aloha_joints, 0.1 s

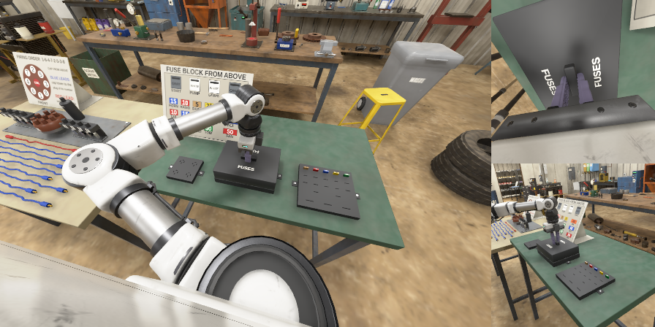R joints -74 97 82 119 80 93 45, 647 100 88, 0 0 -100, 100 -1 1, 17. Torso joints 634. Base. Camera 245 18 541, 62 15 -77, 23 -97 0
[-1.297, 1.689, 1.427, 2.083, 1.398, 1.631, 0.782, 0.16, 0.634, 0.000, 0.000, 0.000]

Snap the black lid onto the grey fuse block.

[-1.294, 1.689, 1.427, 2.079, 1.390, 1.636, 0.783, 0.46, 0.635, 0.000, 0.000, 0.000]
